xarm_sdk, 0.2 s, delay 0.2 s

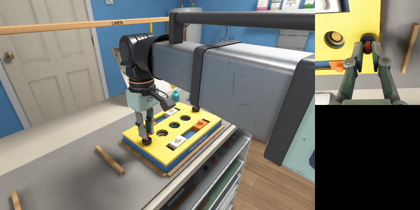R 674 -111 93, 0 0 -100, 1 100 0, 15. Camera 355 143 387, 64 -61 -46, -71 -71 -4
arm.set_servo_cartesian([674.4, -111.1, 92.6, 179.9, -0.1, 179.6])
arm.set_gripper_position(131)

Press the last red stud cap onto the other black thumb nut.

arm.set_servo_cartesian([674.8, -110.9, 76.5, 179.9, -0.1, 179.6])
arm.set_gripper_position(0)
